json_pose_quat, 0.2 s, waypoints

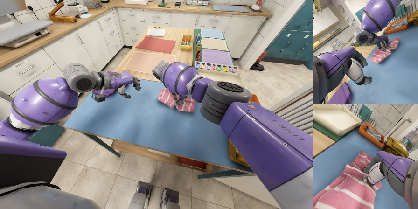R 532 -27 15, 0 0 -100, -7 -100 0, 0, tips 15 35 124, 21 49 125, 4 48 125, -13 47 122. L 435 199 133, 21 -15 -97, -79 55 -26, 40, tips 15 -19 124, 21 -74 125, 4 -74 125, -13 -75 122. Base. Camera 121 16 500, 58 13 -80, 21 -98 0
{"right": {"position": [0.532, -0.027, 0.015], "rotation": [0.001, 0.999, -0.035, 0.001], "gripper": 0.000, "thumb": [0.015, 0.035, 0.124], "index": [0.021, 0.049, 0.125], "middle": [0.004, 0.048, 0.125], "ring": [-0.013, 0.047, 0.122]}, "left": {"position": [0.435, 0.199, 0.133], "rotation": [0.061, -0.459, 0.879, -0.116], "gripper": 0.040, "thumb": [0.015, -0.019, 0.124], "index": [0.021, -0.074, 0.125], "middle": [0.004, -0.074, 0.125], "ring": [-0.013, -0.075, 0.122]}, "base": [0.000, 0.000, 0.000]}

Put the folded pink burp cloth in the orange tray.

{"right": {"position": [0.531, -0.027, 0.013], "rotation": [0.001, 0.999, -0.035, 0.000], "thumb": [0.018, 0.061, 0.114], "index": [0.019, 0.033, 0.118], "middle": [0.005, 0.040, 0.121], "ring": [-0.013, 0.048, 0.122]}}
